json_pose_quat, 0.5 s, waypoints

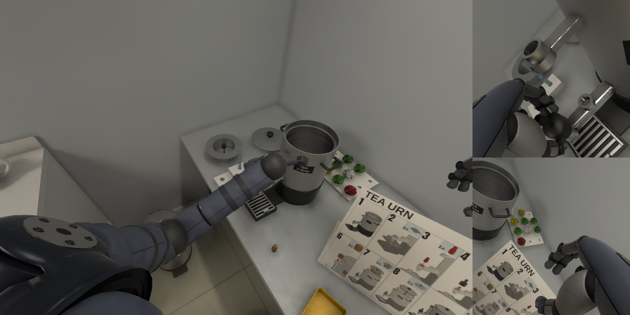R 501 -200 452, 0 0 -100, 98 18 0, 41, tips 15 19 124, 23 75 126, 6 74 126, -10 40 66, -22 39 60. L 572 204 160, 1 -1 -100, -71 -71 0, 36, tips 15 -21 125, 24 -72 125, 6 -72 125, -10 -41 63, -22 -40 57. Base. Camera 120 40 763, 61 35 -71, 50 -87 0
{"right": {"position": [0.501, -0.200, 0.452], "rotation": [0.001, 0.640, 0.768, -0.001], "gripper": 0.041, "thumb": [0.015, 0.019, 0.124], "index": [0.023, 0.075, 0.126], "middle": [0.006, 0.074, 0.126], "ring": [-0.010, 0.040, 0.066], "little": [-0.022, 0.039, 0.060]}, "left": {"position": [0.572, 0.204, 0.160], "rotation": [0.004, 0.923, -0.384, 0.005], "gripper": 0.036, "thumb": [0.015, -0.021, 0.125], "index": [0.024, -0.072, 0.125], "middle": [0.006, -0.072, 0.125], "ring": [-0.010, -0.041, 0.063], "little": [-0.022, -0.040, 0.057]}, "base": [0.000, 0.000, 0.000]}

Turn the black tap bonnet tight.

{"right": {"little": [-0.021, 0.039, 0.060]}, "left": {"position": [0.571, 0.202, 0.160], "rotation": [-0.001, 0.995, -0.099, -0.001], "index": [0.023, -0.073, 0.125], "middle": [0.006, -0.073, 0.125], "ring": [-0.010, -0.041, 0.064], "little": [-0.022, -0.039, 0.058]}}
